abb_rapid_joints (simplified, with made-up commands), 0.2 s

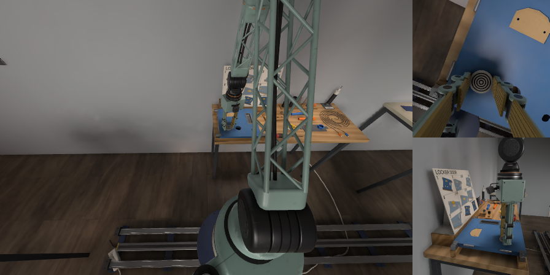R joints 28 39 125 -1 16 -16, 578 -289 73, 0 0 -100, -19 -98 0, 48. Torso joints 149. Base. Camera 48 174 774, 56 -30 -77, -47 -88 0
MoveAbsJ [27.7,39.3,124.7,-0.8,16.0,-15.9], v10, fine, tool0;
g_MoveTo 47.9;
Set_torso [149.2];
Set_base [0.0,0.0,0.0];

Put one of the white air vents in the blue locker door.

MoveAbsJ [27.7,39.4,124.5,-0.8,16.4,-15.9], v10, fine, tool0;
g_MoveTo 38.2;
Set_base [-0.1,-0.2,0.0];
